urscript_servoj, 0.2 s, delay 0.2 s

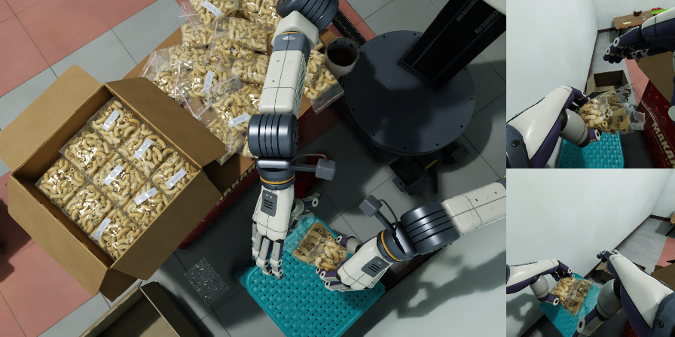R joints 49 13 -32 73 51 -63 29, 691 -15 783, -10 58 -81, 99 17 0, 96, tips 15 -36 106, 21 130 107, 4 130 109, -13 131 105, -30 123 86. L joints 39 12 -33 83 20 -68 51, 678 57 720, 7 -40 -91, -98 -18 0, 40, tips 15 -20 124, 21 -76 125, 4 -75 126, -13 -71 122, -28 -72 110. Torso joints 547. Base. Camera 777 -64 1548, -17 -13 -98, -63 77 0
servoj([0.8470, 0.2183, -0.5608, 1.2701, 0.8870, -1.1022, 0.5058]) # right
rq_move(0) # right
set_thumb([0.015, -0.036, 0.106]) # right
set_index([0.021, 0.130, 0.107]) # right
set_middle([0.004, 0.130, 0.109]) # right
set_ring([-0.013, 0.131, 0.105]) # right
set_little([-0.030, 0.123, 0.086]) # right
servoj([0.6847, 0.2088, -0.5740, 1.4432, 0.3561, -1.1908, 0.8855]) # left
rq_move(149) # left
set_thumb([0.015, -0.020, 0.124]) # left
set_index([0.021, -0.076, 0.125]) # left
set_middle([0.004, -0.075, 0.126]) # left
set_ring([-0.013, -0.071, 0.122]) # left
set_little([-0.028, -0.072, 0.110]) # left
set_torso([0.547])
set_base([0.000, 0.000, 0.0000])

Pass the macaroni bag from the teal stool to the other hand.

servoj([0.8217, 0.1949, -0.5757, 1.2530, 0.8621, -1.0636, 0.5048]) # right
set_thumb([0.015, -0.024, 0.116]) # right
set_index([0.021, 0.116, 0.118]) # right
set_middle([0.004, 0.117, 0.119]) # right
set_ring([-0.013, 0.117, 0.116]) # right
set_little([-0.028, 0.110, 0.098]) # right
servoj([0.6845, 0.2092, -0.5735, 1.4441, 0.3566, -1.1911, 0.8855]) # left
rq_move(159) # left
set_thumb([0.015, -0.022, 0.124]) # left
set_index([0.021, -0.075, 0.125]) # left
set_middle([0.004, -0.074, 0.125]) # left
set_base([0.000, 0.000, 0.0003])
